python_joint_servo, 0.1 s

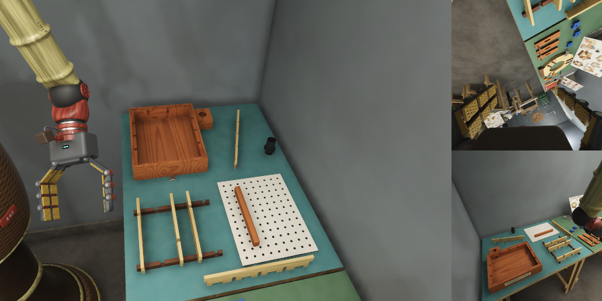R joints -21 11 34 119 -80 54 6, 472 -63 1133, 31 -73 -61, 93 12 34, 132. Torso joints 410. Base. Camera 805 -436 1743, -6 73 -68, 98 16 8
arm.servo_j([-0.368, 0.184, 0.601, 2.084, -1.400, 0.935, 0.101])
arm.gripper.move(0.132)
torso.move(0.410)
base.move(0.000, 0.000, 0.000)

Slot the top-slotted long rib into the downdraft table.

arm.servo_j([-0.367, 0.189, 0.599, 2.078, -1.398, 0.935, 0.095])
base.move(0.014, 0.000, 0.000)
